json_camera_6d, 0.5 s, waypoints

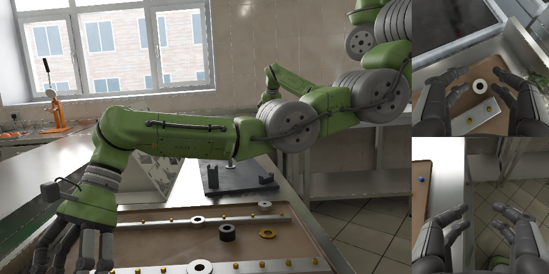R 325 -120 1397, 9 65 75, 100 -6 -6, 42, tips 18 -29 147, 18 29 147, -18 29 147, -18 -29 146. L -211 219 395, -23 91 -35, -87 -3 49, 43, tips 18 30 147, 18 -29 147, -18 -29 147, -18 29 147. Base. Camera 327, -7 -98 -20
{"right": {"position": [0.325, -0.120, 1.397], "rotation": [-0.005, -0.756, 0.655, 0.996, -0.061, -0.062], "gripper": 0.042, "thumb": [0.018, -0.029, 0.147], "index": [0.018, 0.029, 0.147], "middle": [-0.018, 0.029, 0.147], "ring": [-0.018, -0.029, 0.146]}, "left": {"position": [-0.211, 0.219, 0.395], "rotation": [-0.437, -0.421, -0.795, -0.869, -0.030, 0.494], "gripper": 0.043, "thumb": [0.018, 0.030, 0.147], "index": [0.018, -0.029, 0.147], "middle": [-0.018, -0.029, 0.147], "ring": [-0.018, 0.029, 0.147]}, "base": [0.000, 0.000, 0.000]}

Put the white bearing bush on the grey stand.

{"right": {"position": [0.326, -0.120, 1.398], "rotation": [-0.005, -0.755, 0.655, 0.996, -0.061, -0.062], "gripper": 0.042, "thumb": [0.018, -0.029, 0.147], "index": [0.018, 0.030, 0.147], "middle": [-0.018, 0.030, 0.147], "ring": [-0.018, -0.029, 0.146]}, "left": {"position": [-0.210, 0.240, 0.399], "rotation": [-0.437, -0.421, -0.795, -0.869, -0.031, 0.494], "gripper": 0.043, "thumb": [0.018, 0.030, 0.147], "index": [0.018, -0.029, 0.147], "middle": [-0.018, -0.029, 0.147], "ring": [-0.018, 0.029, 0.147]}, "base": [0.000, 0.000, 0.000]}
